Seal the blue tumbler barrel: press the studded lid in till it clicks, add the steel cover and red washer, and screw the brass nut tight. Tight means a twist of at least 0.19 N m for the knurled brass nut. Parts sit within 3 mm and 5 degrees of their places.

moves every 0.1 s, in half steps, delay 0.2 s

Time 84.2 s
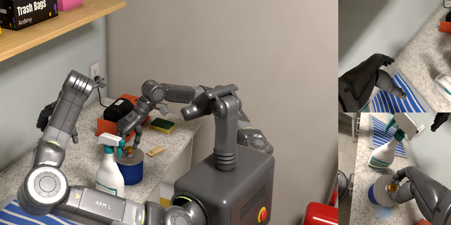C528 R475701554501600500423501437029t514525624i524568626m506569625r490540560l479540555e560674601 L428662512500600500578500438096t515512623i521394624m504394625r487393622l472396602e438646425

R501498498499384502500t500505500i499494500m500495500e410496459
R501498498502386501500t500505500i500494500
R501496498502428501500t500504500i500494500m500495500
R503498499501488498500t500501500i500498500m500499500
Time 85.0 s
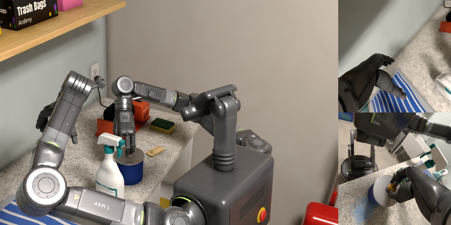C528 R475701554500600500517500402022t515527625i524564626m506564625r490541566l479539559e539678593 L427663512500600500578500438096t515512623i521394624m504394625r487393622l472396602e438646425

R503498499499616502500t505520494i498489497m499491497r500500497l501501497e587476529
R504496498501610503500
R504496498501606503500t506520494r499500497l500500498
R502498497499604502500
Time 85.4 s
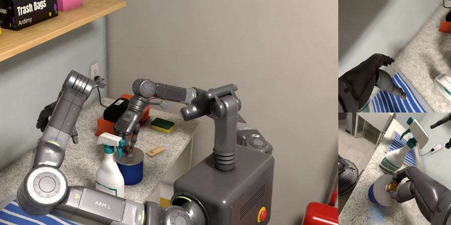C528 R475701554501600500437501422019t513530624i525563625m506563624r491541562l479540555e557675600 L428662512500600500578500438096t515512623i521394624m504394625r487393622l472396602e438646425

R501498498499602502500r500501497l500500498
R501498498500604500500e484446484
R499496497502598501500t504515496i498491498m500494498
R501496496502550501500t501505499i499497499m500498499r500499501l500500501
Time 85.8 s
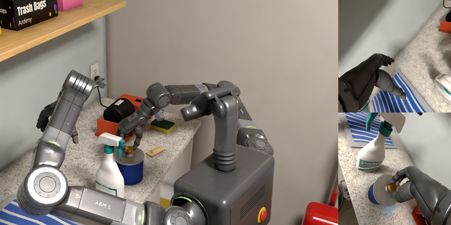C528 R475701554501600500401500484019t514530624i524563626m506563625r490541559l479540553e564667601 L428662512500600500578500438096t515512623i521394624m504394625r487393622l472396602e438646425

R499498497502492501500t499500500i500501500m500501500
R503498499502442501500t500499500m500502500
R503498499500414500500t500499500i500502500m500502500
R503498499500402500500t500498500i500502500m500503500
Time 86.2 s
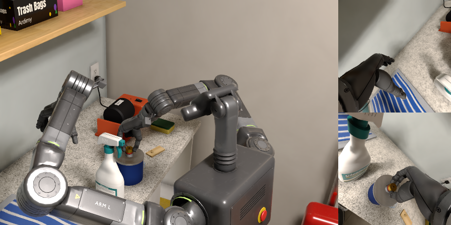C528 R475701554501600500402501520021t513528624i524564626m505563625r490540559l479540553e561661599 L427663512500600500578500438096t515512623i521394624m504394625r487393622l472396602e438646425

R502498501500400500500t500496500i500506500m500505500r499500501l500500501e488556507
R502498501501398503500t501497500i500504500r500500502l500500503
R501500498499390502500m501502500l500500503
R501498498500386500500r500500502l500500503
